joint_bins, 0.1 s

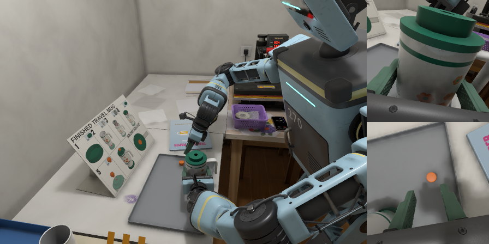R joints 78 55 -85 122 -139 79 87, 448 -252 107, 40 -8 -91, -25 -97 -3, 40. L joints 84 15 -115 76 32 31 -148, 426 -123 95, -4 -99 -15, -100 4 0, 82. Torso joints 473. Base. Camera 501 615 755, -4 -86 -51, -100 7 -4

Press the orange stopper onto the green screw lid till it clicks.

123 129 124 122 115 115 123 92 128 128 128 128 128 128 128 167 128 128 128 128
